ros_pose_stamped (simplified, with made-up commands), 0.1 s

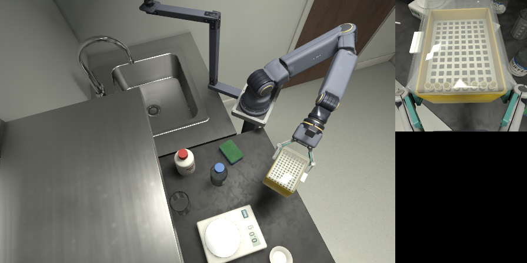R 385 194 217, 86 -11 -50, -13 -99 0, 84. Camera 731 85 910, -42 -26 -87, -46 89 -4
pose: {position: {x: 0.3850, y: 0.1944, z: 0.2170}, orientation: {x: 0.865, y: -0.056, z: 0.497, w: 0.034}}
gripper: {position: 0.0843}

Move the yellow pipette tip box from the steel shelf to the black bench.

pose: {position: {x: 0.3882, y: 0.2034, z: 0.1685}, orientation: {x: 0.867, y: -0.069, z: 0.492, w: 0.039}}
gripper: {position: 0.0786}
